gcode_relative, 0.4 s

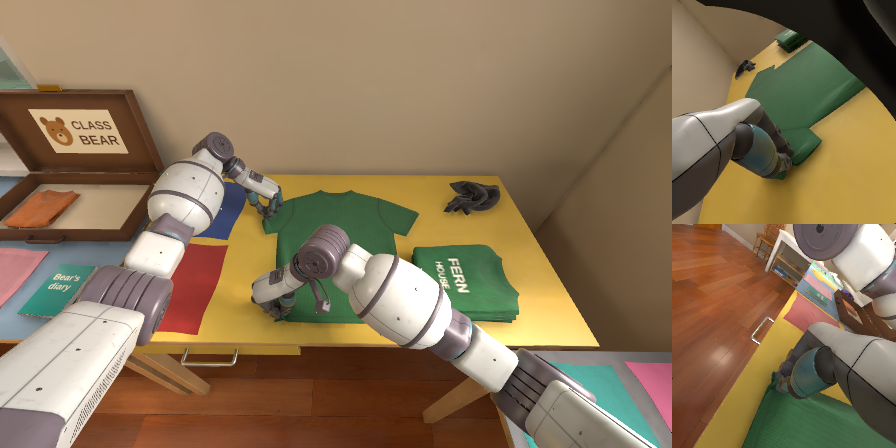R 509 141 763, 0 1 -100, 1 100 1, 0, tips 20 49 154, 29 65 155, 6 62 153. L 841 221 765, 1 0 -100, 0 100 0, 0, tips 20 -48 153, 31 -61 154, 5 -60 154. Base. Head 0 48. Camera 203 0 1423, 67 0 -74, 0 -100 0

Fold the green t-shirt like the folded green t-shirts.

T1 G91 G1 X-0.8 Y-8.4 Z18.5 A3.4 B0.0 C0.1 S0.0
T2 G91 G1 X-0.2 Y-22.9 Z42.5 A2.9 B0.5 C0.1 S0.6
